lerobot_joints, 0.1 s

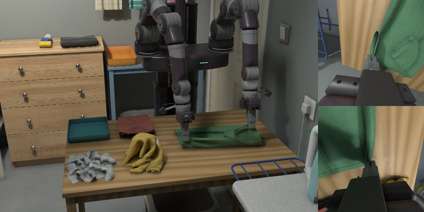R joints -15 31 69 64 -16 3 -59, 442 -88 49, 23 5 -97, 97 0 23, 4. L joints 0 44 26 96 -1 -1 -89, 486 190 104, 24 0 -97, -97 0 -24, 4. Torso joints 818. Base. Camera 1830 -455 792, -91 16 -38, 18 98 -1
{"right_j1.pos": -15.2, "right_j2.pos": 30.6, "right_j3.pos": 69.2, "right_j4.pos": 63.9, "right_j5.pos": -16.1, "right_j6.pos": 2.7, "right_j7.pos": -59.0, "right_grip.pos": 5, "left_j1.pos": 0.1, "left_j2.pos": 44.3, "left_j3.pos": 25.8, "left_j4.pos": 96.4, "left_j5.pos": -0.9, "left_j6.pos": -0.6, "left_j7.pos": -89.3, "left_grip.pos": 5, "t1.pos": 818.4, "forward.pos": 0.0, "left.pos": 0.0, "turn_left.pos": 0.0}

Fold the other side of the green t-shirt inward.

{"right_j1.pos": -16.0, "right_j2.pos": 21.3, "right_j3.pos": 86.0, "right_j4.pos": 53.4, "right_j5.pos": -20.9, "right_j6.pos": 3.4, "right_j7.pos": -53.0, "right_grip.pos": 0, "left_j1.pos": 0.1, "left_j2.pos": 40.0, "left_j3.pos": 29.3, "left_j4.pos": 102.2, "left_j5.pos": 0.6, "left_j6.pos": -7.9, "left_j7.pos": -90.8, "left_grip.pos": 6, "t1.pos": 818.3, "forward.pos": -0.1, "left.pos": 0.0, "turn_left.pos": 0.0}
